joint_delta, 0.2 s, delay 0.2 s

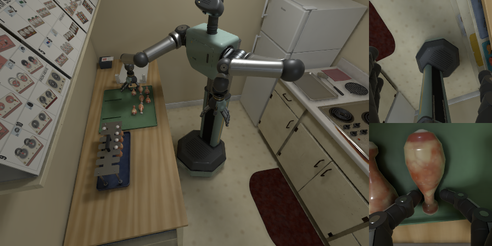R joints 77 4 112 91 68 -15 -153, 384 -555 24, 3 -2 -100, 85 -53 4, 24, tips 0 -22 146, 23 102 130, 0 20 146, -23 103 129. L joints 156 68 -140 138 -84 24 -90, 354 341 331, 0 0 -100, 48 -88 0, 126, tips 0 76 145, 23 -74 147, 0 -74 147, -23 -74 147. Torso joints 871. Base. Camera 993 773 1106, -46 -49 -74, -74 67 1

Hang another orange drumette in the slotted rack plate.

R500499500501500500500486t500507499i500502499m500493500r500501500 B500500500
